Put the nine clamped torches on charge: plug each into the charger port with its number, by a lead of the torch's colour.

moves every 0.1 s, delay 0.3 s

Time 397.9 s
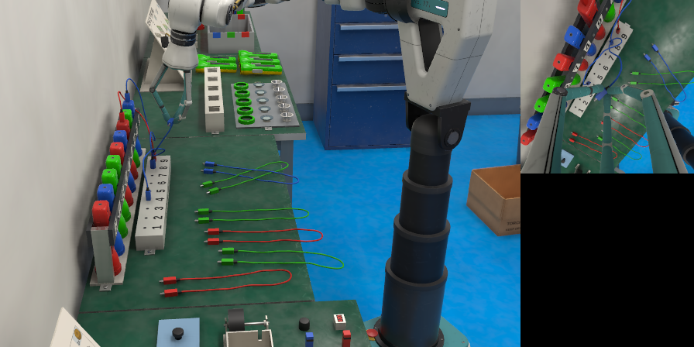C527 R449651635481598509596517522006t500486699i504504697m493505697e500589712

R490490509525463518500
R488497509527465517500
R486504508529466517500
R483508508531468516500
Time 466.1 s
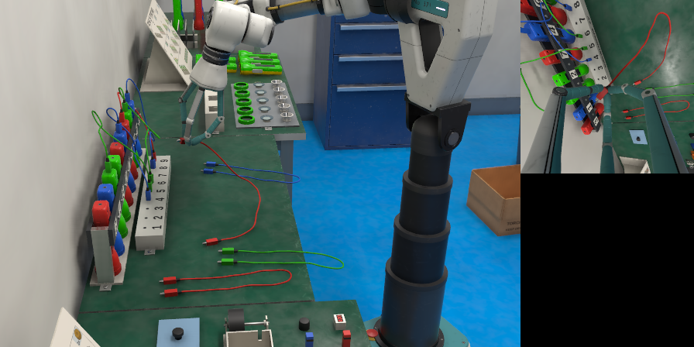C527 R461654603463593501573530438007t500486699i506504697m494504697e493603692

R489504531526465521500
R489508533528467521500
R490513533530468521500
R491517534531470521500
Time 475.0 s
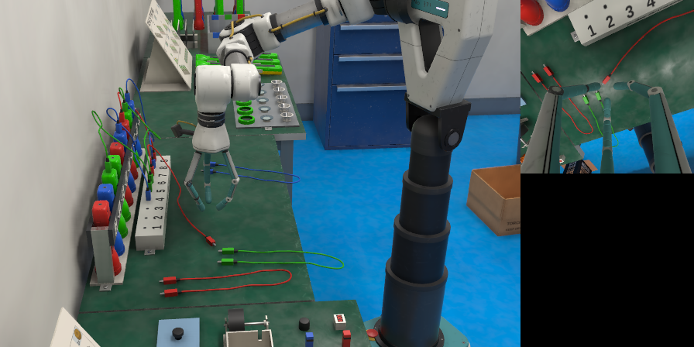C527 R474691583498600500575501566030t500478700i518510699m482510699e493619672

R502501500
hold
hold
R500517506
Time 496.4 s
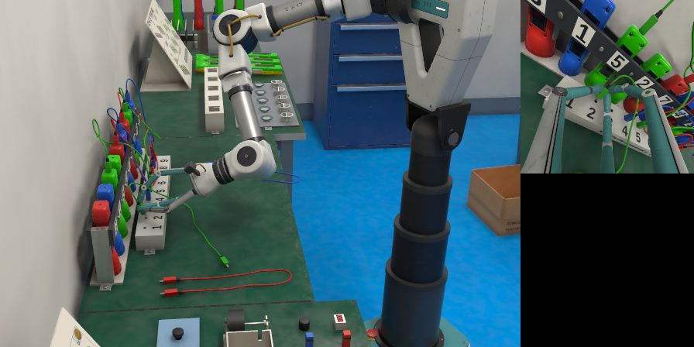C527 R432696596409542503495483598007t500486699i506505697m493504698e489611666

R508503499500499497500t500526489i487481491m509481492
R508502500500499495500t500528488i484479490m511479491
R509501500500500493500m510479492
R509501500500500492500m509479492
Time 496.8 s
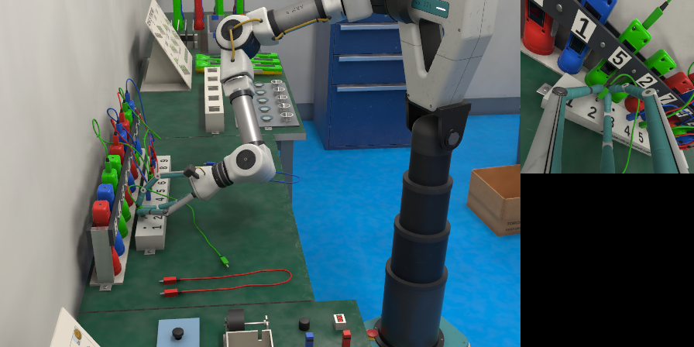C527 R432697596409542502495484599007t500486698i508504698m495504698e490613667

R509501500501500492500i485480490
R509501501501500492500
R508502501i486480491m508479492
hold
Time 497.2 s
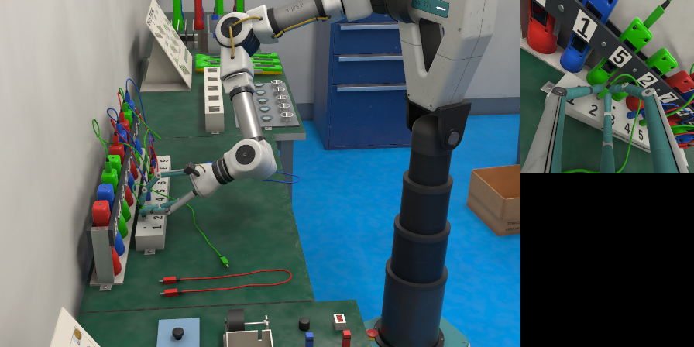C527 R434697596412547502494485599007t500486699i507504697m495504698e490611669

Ri488480492
hold
hold
R506504500499499501500t501533485i484477489m513477489
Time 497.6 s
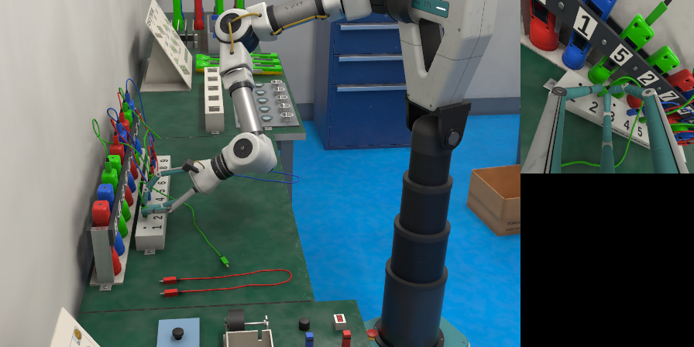C527 R435697596414551503494484599006t500485699i507504697m494503698e489610670

R507505500498499504500t501534485i483477489m514476489
R507507501498499505500
R507508500498500504500t501534484i483476489
R506509500
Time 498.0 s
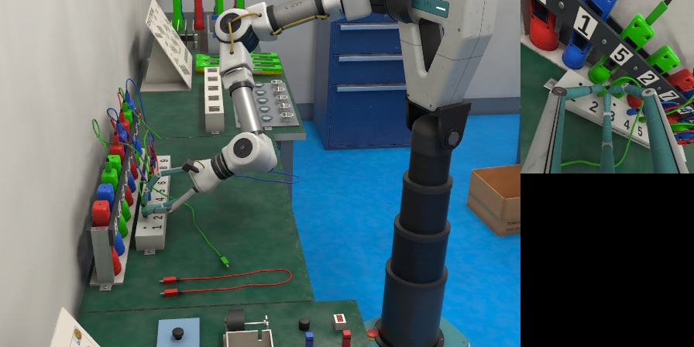C527 R435697596414550502494485599006t500485699i506503696m494503698e490611670

R506510500i484476489m512475488
hold
R505506500
hold
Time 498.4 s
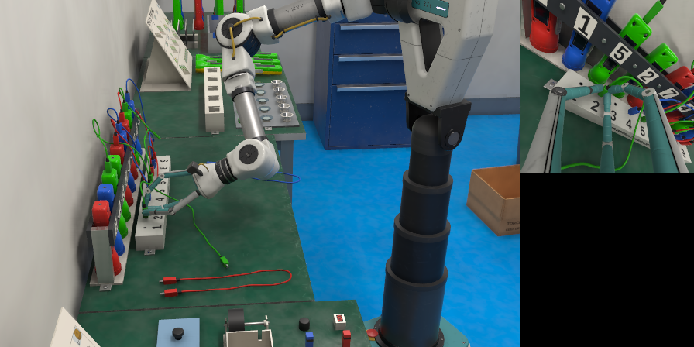C527 R435699597411546501495487599006t500485698i507503696m495503698e491614669

hold
R505503500
R505501500t501527489i487483493m512488493
R505500500t500509497i496494498m503494498
Rt500499500i501500500m499500500
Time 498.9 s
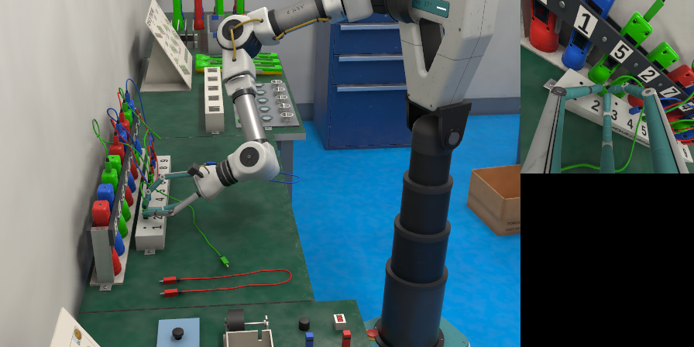C527 R435699597411545501495487599006t500485698i507503696m495503698e491614669

Rt500499500i501500500m498500500
Rt500499500i501500500
Rm498500500
R503498499t500499500i501500500m497500500
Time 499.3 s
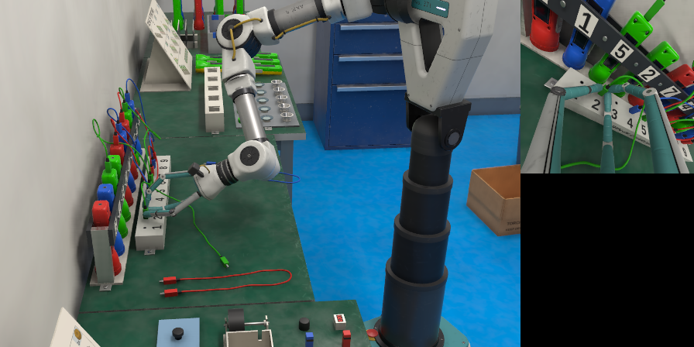C527 R436699597411546501494487599011t500483699i509505697m495505698e491614669

R512493499t500495500i506504501m488505501
R523486499t500494500i508505501m485507501
R537479497t500497500i506504501m488506501
R547474495499500499500t500501500i503502501m497502501
R551472490496503489500m501500501
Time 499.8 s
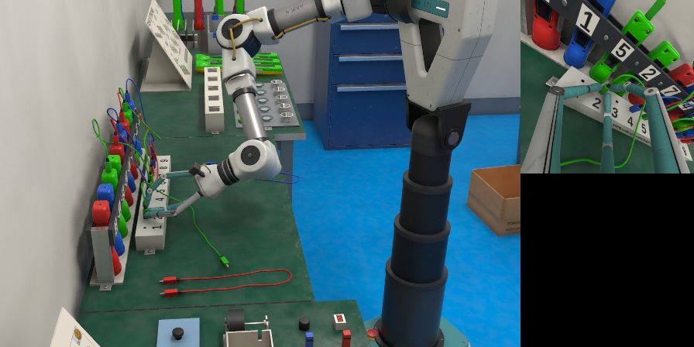C527 R438699597412547501494487599022t500478699i514507698m487508698e491613670

R549473485492506477500
R541476480487512467500
R534482477483516461500
R528486474482521459500
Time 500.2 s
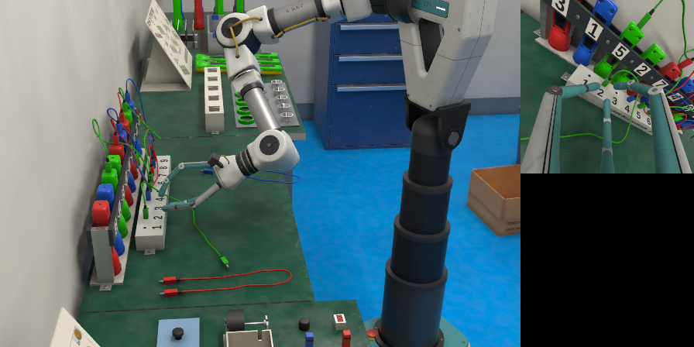C527 R452691595415552501495490599031t500478699i518510699m480511700e490612671

R525489471482524459500
R522492468485527459500
R522496466488529459500
R522499462490532461500
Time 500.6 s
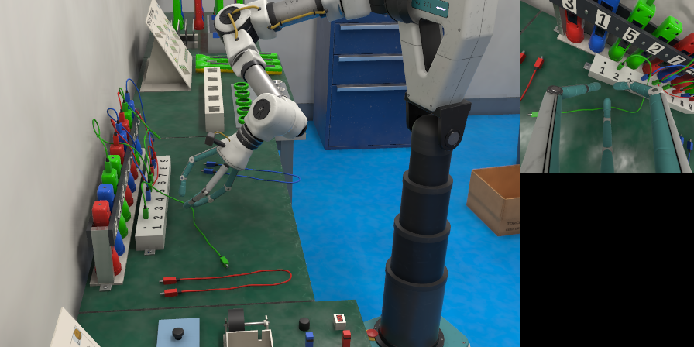C527 R464688588443582502512506599031t500478699i518510699m481511700e489607673

R524503458493534466500
R526507456494537476500
R527510456497538486500
R523514463498534494500e505514467
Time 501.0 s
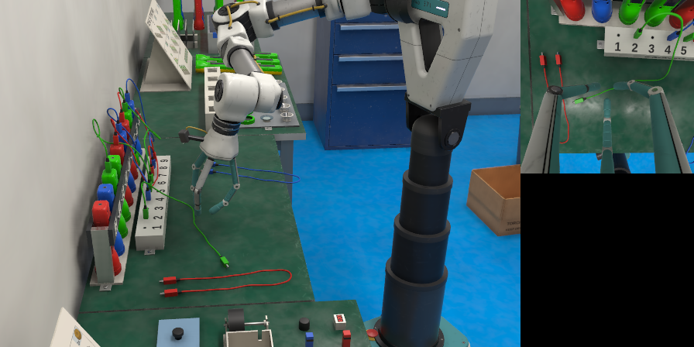C527 R472689577483599501547507588031t500478699i518510699m481511700e488607665

R518517471500527498500e506514473
R511514482500518500500
hold
hold
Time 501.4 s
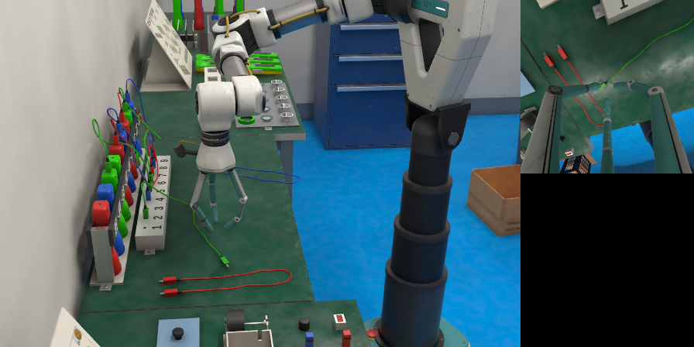C527 R481692564500600500578500563031t500478699i518510699m481511700e489612654

hold
hold
hold
R502517506500495501500
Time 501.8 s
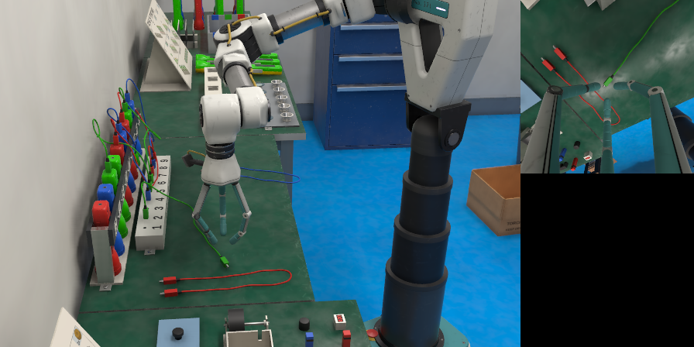C527 R483695561500600500584500554031t500478699i518510699m481511700e490613651

R502533512500491501500
R502541512500491501500
R501536507
R502526503
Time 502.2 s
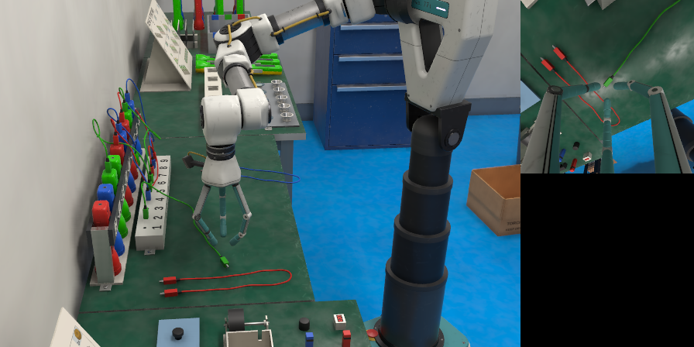C527 R483700562500600500582500557031t500478699i518510699m481511700e491615652

R502518500
R502511500
R501506500t500501501i498499501m503498500
Rt500504501i496498501m505497500
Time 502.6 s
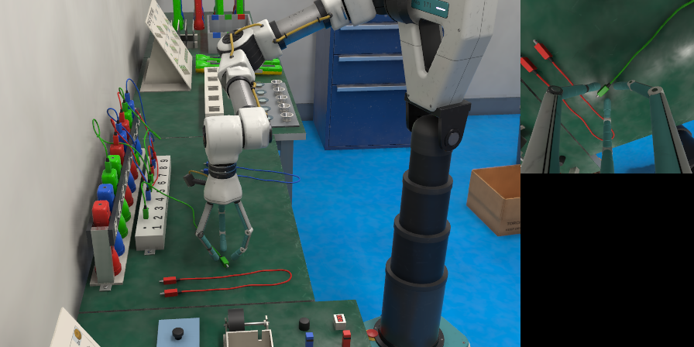C527 R483710564499600500579500561031t500478699i518510699m481511700e492619653

Rt500505500i496498500
R501501500500500500500t500506500i495497500m505497500
Rt500506500i495497500m505497500
Rt500505500i495497500
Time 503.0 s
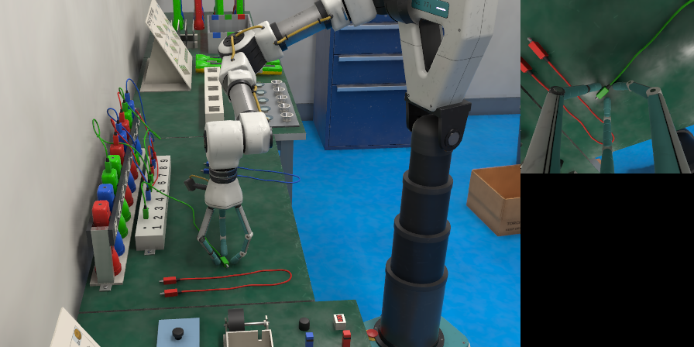C527 R483711564499600500579501561023t500482700i516509700m485509700e493620653

Rt500501500i495497500m505497500
Ri494497499m500500499
Rt500503499i498499499m502499499
Rt500513496i489493495m513492495
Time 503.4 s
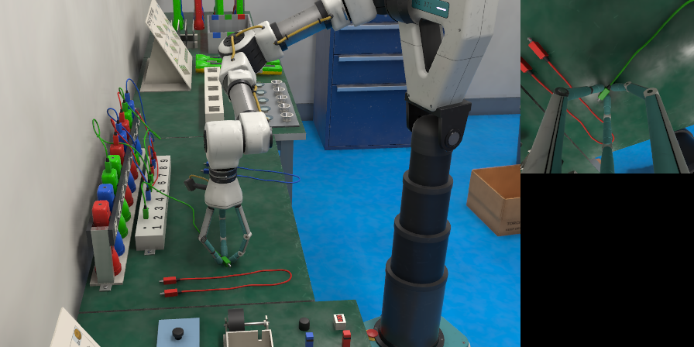C527 R483711564499600500579501561016t500486700i512507700m488507700e493620653

R501501500t500521492i479486490m524485489
Rt500527489i472482486m529480485
Rt500527489i476482487m522481488
Rt500525489m519480488
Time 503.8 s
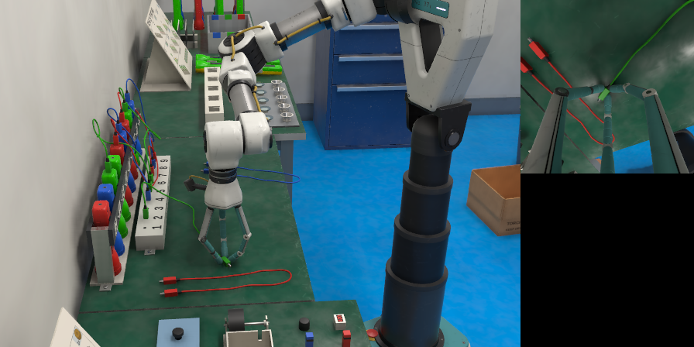C527 R483711564499600500579501561007t500488699i507506698m495507698e493620653

hold
Ri478481487m518479488
hold
Rt500525490m518478488
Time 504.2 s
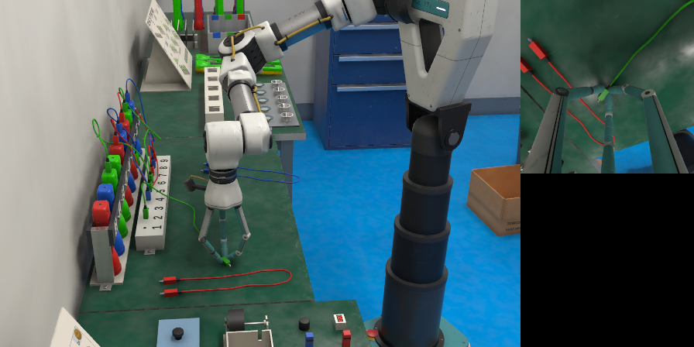C527 R483712564499600500579501561006t500488699i506505698m496507697e493620653

hold
R501497500i479481488m517477489
R500487501
R499474502
R495457505500498500500t500519493i489486493m508482493
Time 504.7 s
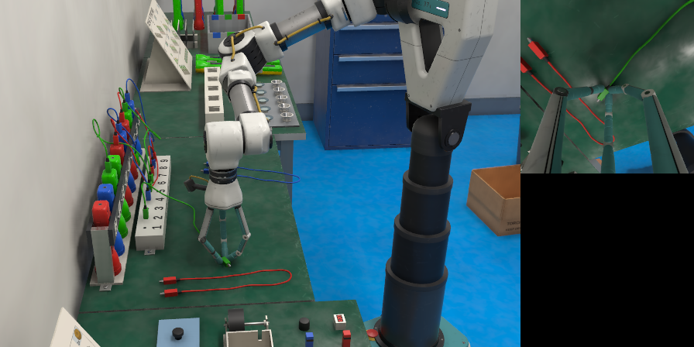C527 R483712564499600500579501561006t500488699i506505698m496506697e493620653

R491445510500496500500i490486494m507482494
R484438517500490500500m507482494
R477435522500484500500t500522492i490487494
R472436527502478504500
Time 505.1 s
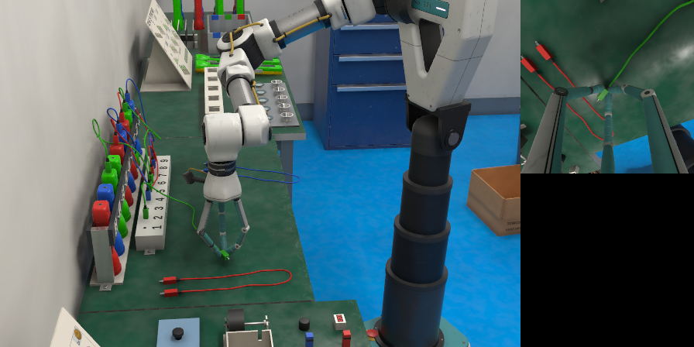C527 R482703565499600500579501562006t500486699i506504698m495505698e491615656

R468439530504474509500i491487494m506482494
R466445532507473517500e493463526
R464451533509474524500i490485494m508481494e495466525
R462457534512475529500t500525491i487483492m511480492
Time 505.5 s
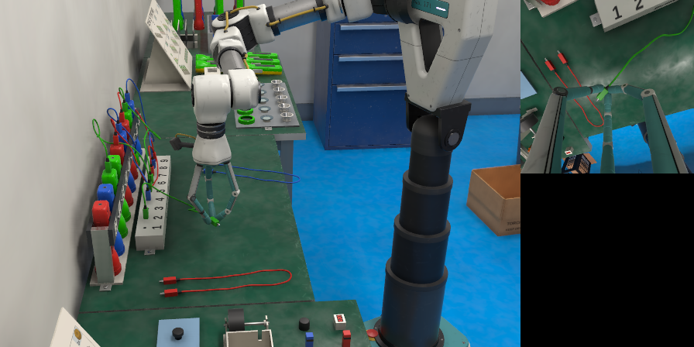C527 R474684572497600500567502574006t500486699i506504698m495505698e487604664

R460462534514475532500t500526490i486482491m512479491
R457467534517476533500t500528489i483481490m515477489
R455472535519477534500i484481490m514477489
R454478534521479534500i485481490
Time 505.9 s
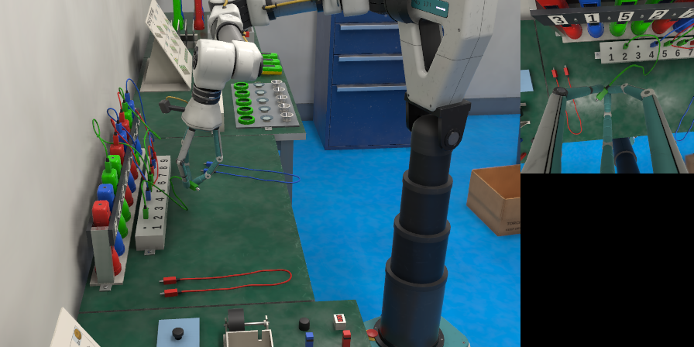C527 R460668583471596505541508591006t500486699i506504698m494504698e486594672

R452483533522481535500t500522492i494485494m507484494
R450489532521486537500t500521492i494485495
R448494531519490538500t500524491i491483493m509482493
R450499528514495534500t500522492i493485495m507484495
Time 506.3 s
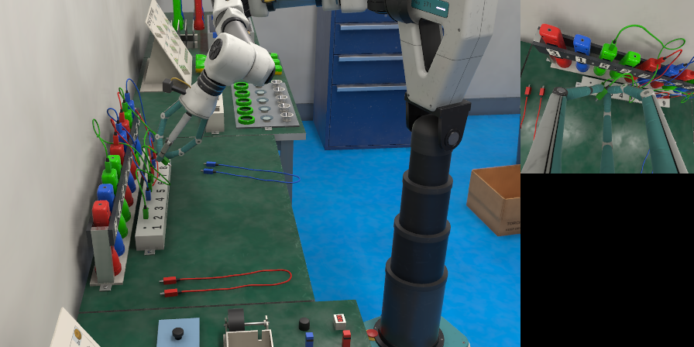C527 R443659595437577511516498599006t500486699i505503698m494504698e486591677

R454503524509497527500t500524491i491483493m509482493
R461506517504498517500t500525490i489482492m510481492
R469507512502499509500i490482492
R481505507
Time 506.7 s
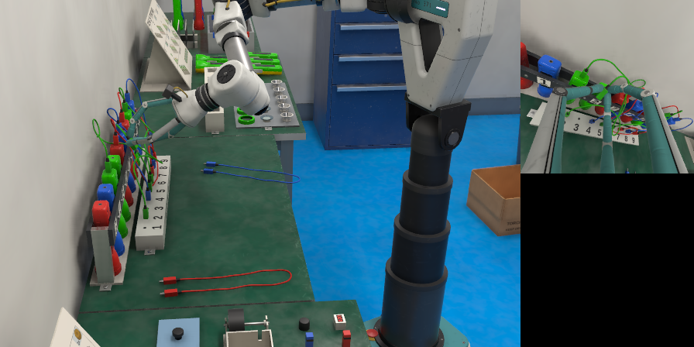C527 R424655605412545516509483598006t500486699i506503698m494504698e487594679

Ri491482493
hold
hold
hold
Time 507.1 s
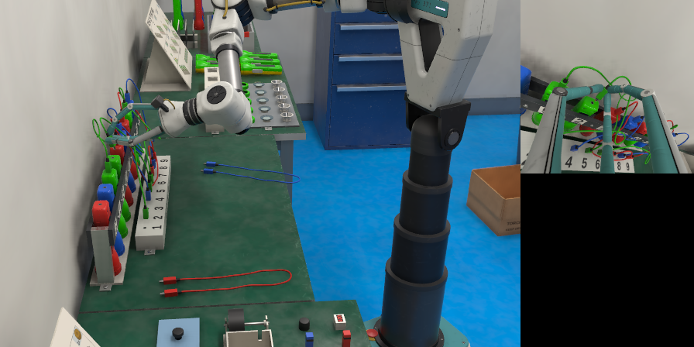C527 R414657609407534516510481598006t500486699i506503698m494504698e487595680

R501506499499501501500
R501513500497502501500
R500515501
R498513502
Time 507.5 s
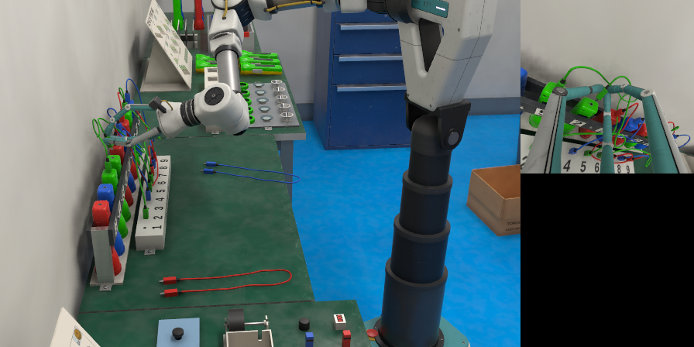C527 R414657610407534516510482598006t500485699i506503698m494504698e487595680

R498510501
R500508501
R503507499
R505505499500500499500t500523492i493486495m506484495
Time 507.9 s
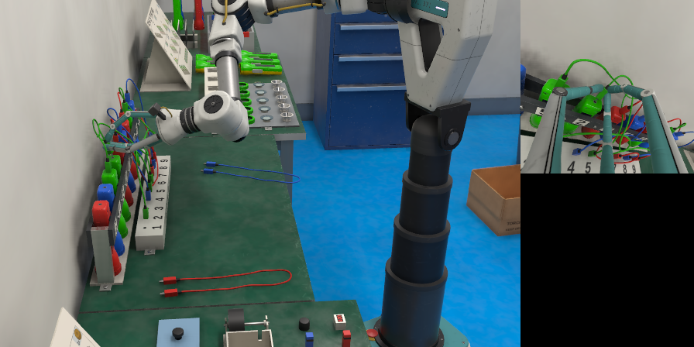C527 R413662610407534517512484598006t500485699i506503698m494504698e488598679

R507503499500500497500t500525490i490484493m508482493
R507502499500500496500t500527489i486482491m510480492
R508502500500500494500t500530487i483480489m512478490
R508502500500499494500m512478491
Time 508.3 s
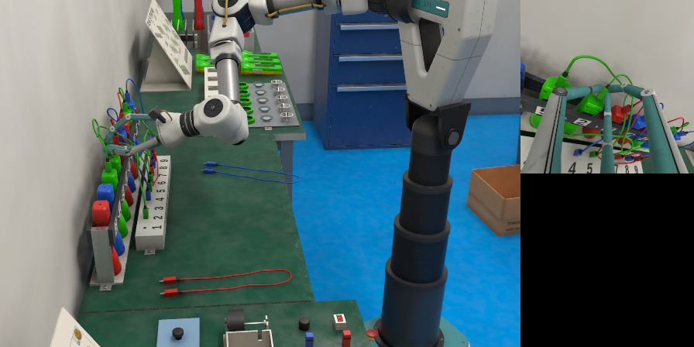C527 R413663610407534517512484598006t500485699i507503698m495504698e488599679

R508502500499499494500i485481490m511478491
R507502500499500494500
hold
R505502500i487481492m510478491
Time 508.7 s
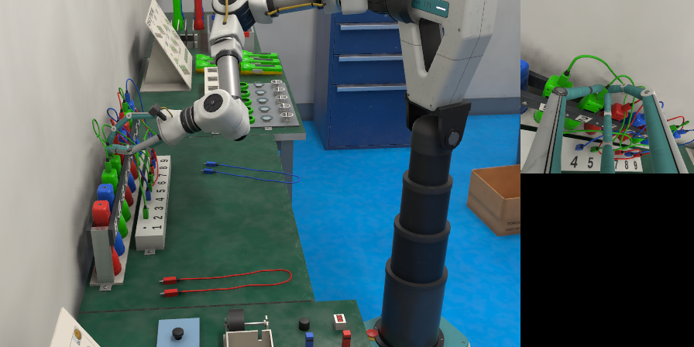C527 R415663610409538516511485598006t500485699i507503697m496504698e488597680

hold
hold
hold
R505503501499499501500t500533486i484478490m513477489
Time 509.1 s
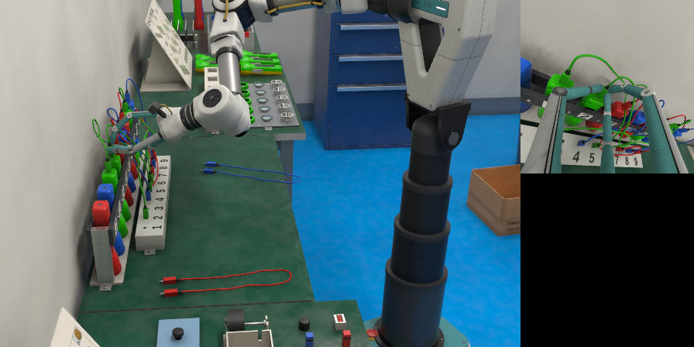C527 R416663610410541516511485598006t500485699i506503697m495503698e488597681

R505504501496499502500t500535484i482477488m515475487
R505506502496500503500
R505508502496500502500t500536484m515474487
R504509501
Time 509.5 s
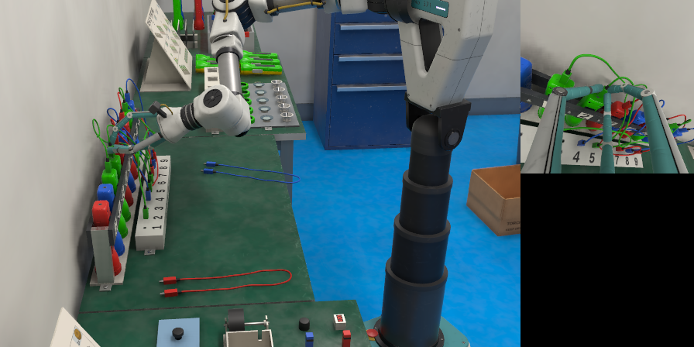C527 R416663610410540515511487599005t500485699i506502697m495503698e488597681

R504510500
Ri483477489m514474488
hold
hold
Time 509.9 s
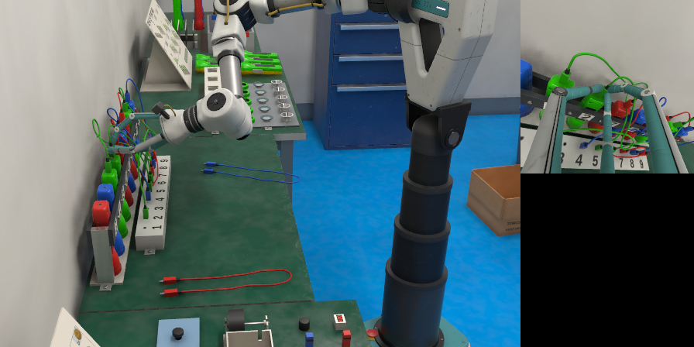C527 R416664610408538514511491599005t500485699i506502697m495503698e489599682

R503503500
R503501500t500528489i487482492m514486492e499494501
R503500500t500510497i496494498m503493498e499494501
Rt500499500i501500500m499500500e500497502
Rt500499500i501500500
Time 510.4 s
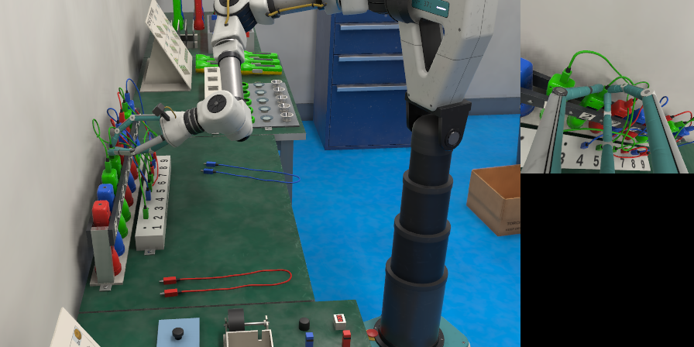C527 R416665610408538514511491599005t500485699i506502697m496503698e488599682

Rt500499500i501500500m498500500
Rt500499500i501501500m497501500
Rt500499500i502501500m497501500
Rt500499499
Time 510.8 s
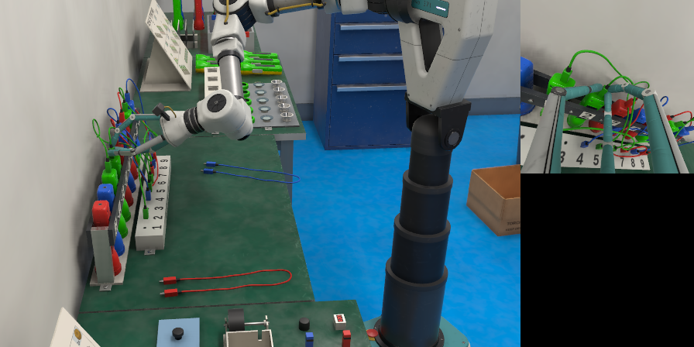C527 R416665610409539514511491599010t500482700i509504698m495505698e488598682

R503498500t500499499m498501500
R513493499t500495500i506504501m491504501
R525487497t500496500i507505501m491505501
R540482498t500499500m493503501
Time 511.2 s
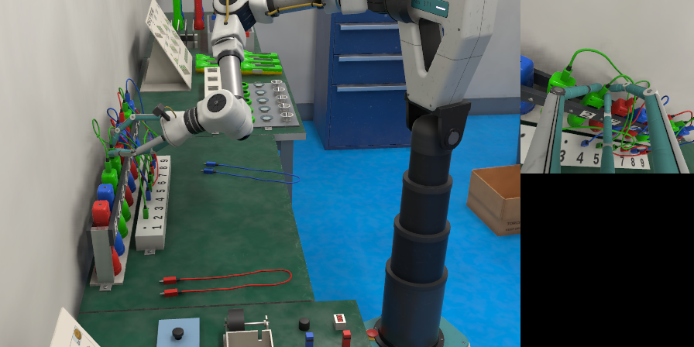C527 R416665610409539514511491599014t500481699i511505698m492506698e488598682

R550481501498501498500t500502500
R552485509490505491500i501501500m498501500
R547490518480510484500
R536494523471517479500
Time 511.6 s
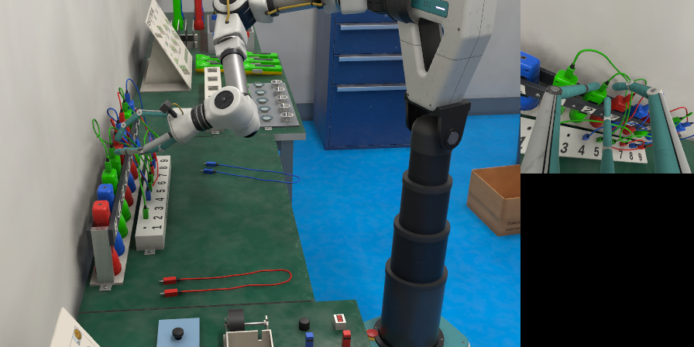C527 R424662610409539514511491599029t500477699i517509699m483510699e489598683

R527498524465522478500
R520501523463527479500
R517503524463531480500e517492539
R515505525465534480500
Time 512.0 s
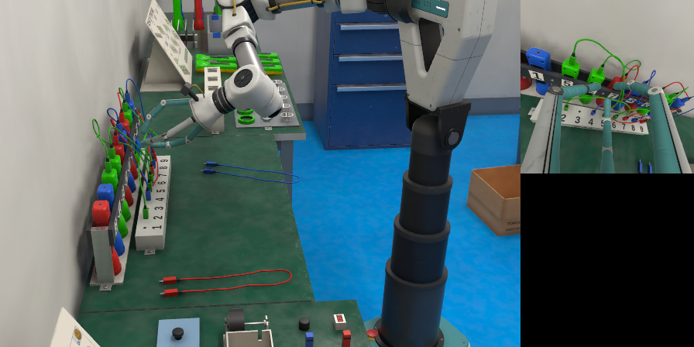C527 R439660615419557513522510597029t500479699i518510699m481511699e492597695

R514506527468537480500
R514508529470538480500
R513510531473540480500
R513512533475541480500
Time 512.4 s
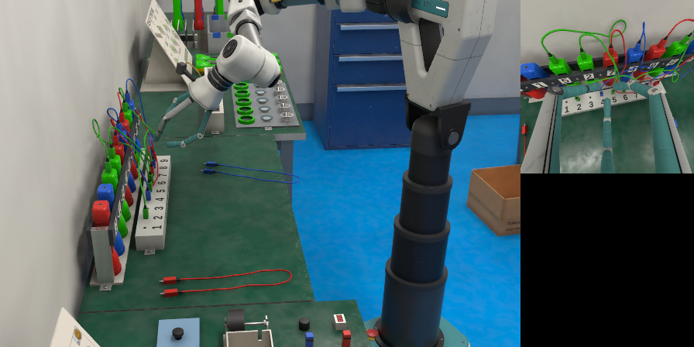C527 R445663623438578510557536574030t500479699i518510699m481511699e498594707

R512513534478543480500
R512514535481544479500
R511516536484545479500
R511517537487545479500
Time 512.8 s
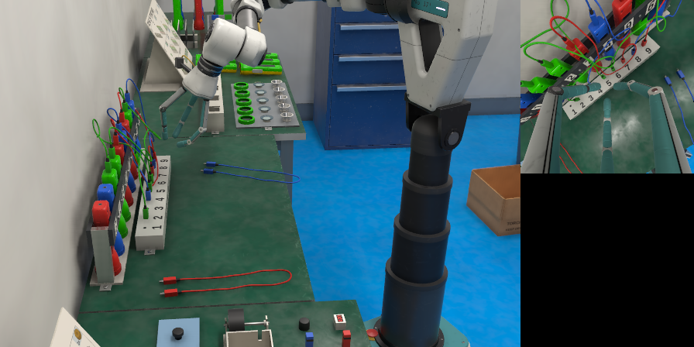C527 R450668633460592506588536529030t500479699i518510699m481511699e504592717

R511518538490546481500
R512519540492547484500
R513521541494549488500
R514521540496550492500
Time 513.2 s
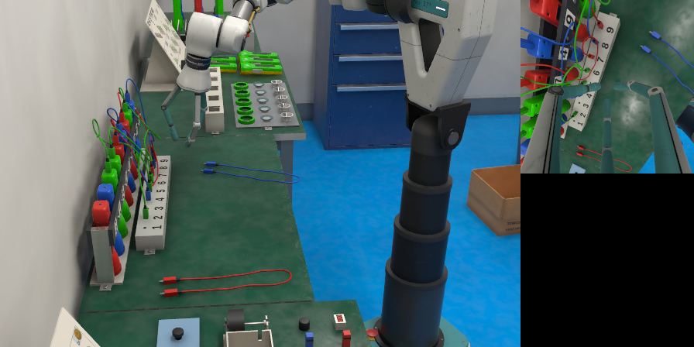C527 R455674644485599503596515477030t500479699i518510699m481511699e509591723

R514522540498551496500
R514522538500551498500
R513523537500551499500
R512522534500549500500
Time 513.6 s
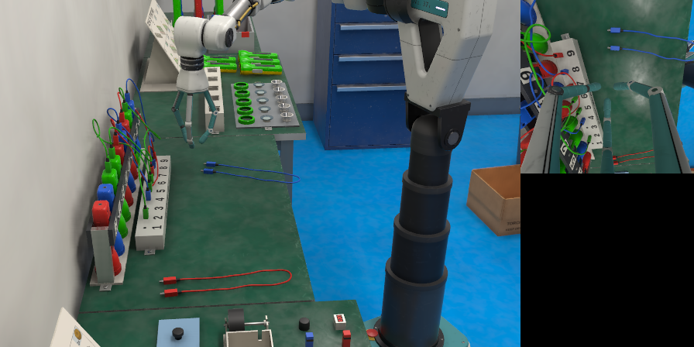C527 R460681657499600500572501430030t500479699i518510699m481511699e516590730

R511522532500546500500
R510522527500539500500
R508521521500531500500
R506515514500520500500
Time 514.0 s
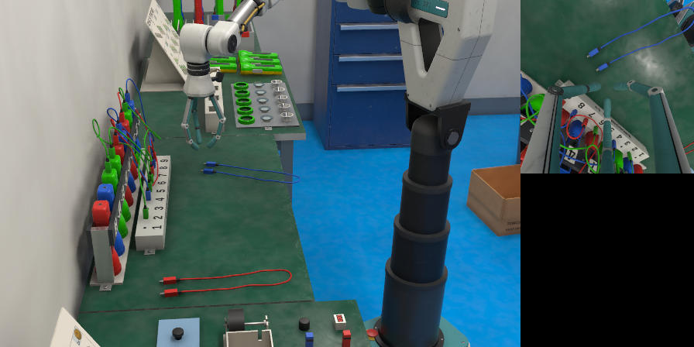C527 R463689669500600500524500403030t500479699i518510699m481511699e522588736

hold
hold
hold
hold
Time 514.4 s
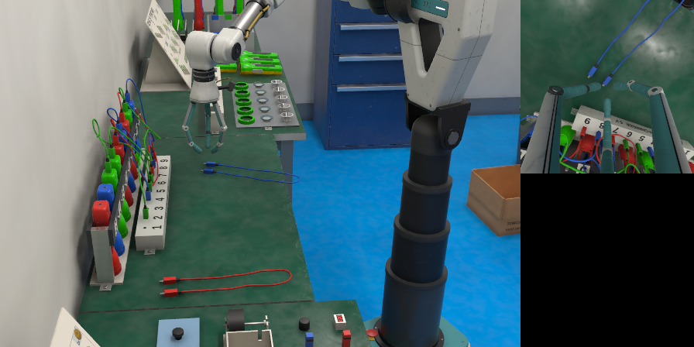C527 R466695675500600500492500400030t500479699i518510699m481511699e525588738

hold
R504516493501495500500
R507532489501491500500e487511489
R507540488501491500500
R504535492
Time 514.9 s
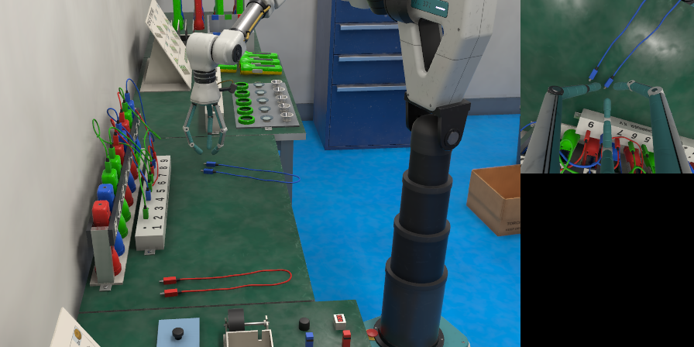C527 R466696676500600500490500401030t500479699i518510699m481511699e524588737

R503526497
R503518500
R502511500
R501506499t500502500i499499500m502499500
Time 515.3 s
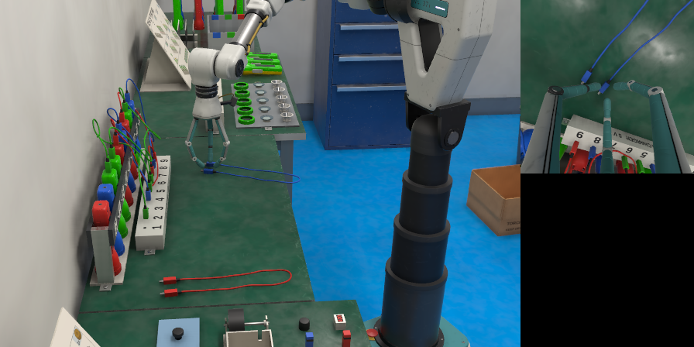C527 R467707673500600500498500400030t500479699i518510699m481511699e520592734

Rt500504500i497498500m504498500
Rt500504500
Rt500504500i497499500m503498500
Rt500504500i497499500m504498500
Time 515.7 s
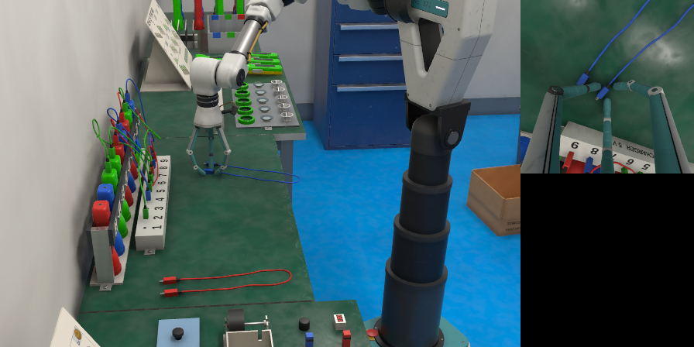C527 R467711673500600500499500400027t500480699i517510699m482510699e520593733

Rt500504500
Rt500504500i497498500m503498500
Rt500505500m503498500
Rt500499500i497498500m503498500
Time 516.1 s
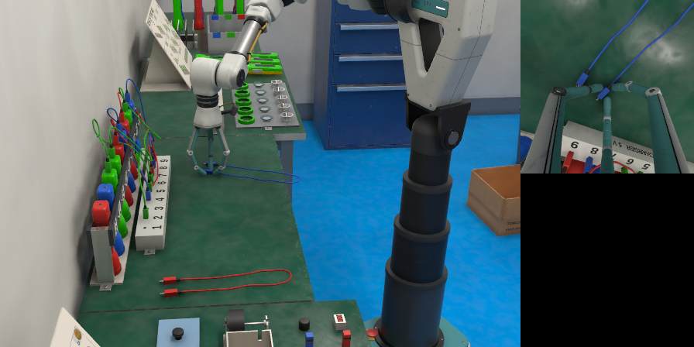C527 R467711673500600500499500400019t500485699i513508699m486508699e520593733

Rt500499500i497497500m499500500
Ri496497500
hold
Rt500506498i494497498m507496498
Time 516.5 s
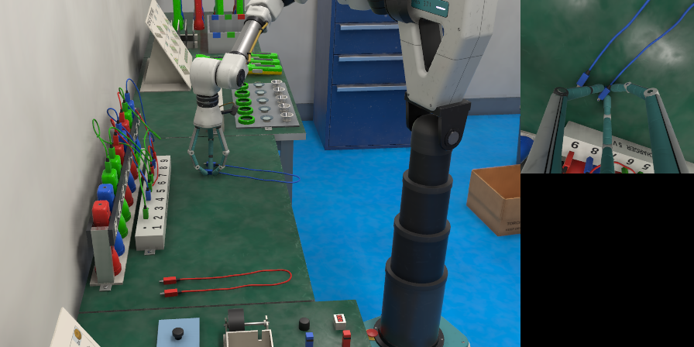C527 R467711673500600501499501400016t500485700i511507699m488507699e520593733

Rt500516494i483490492m519489492
Rt500524491i474484487m528484487
Rt500525490i476483487m524483488
Ri478482488m520483490
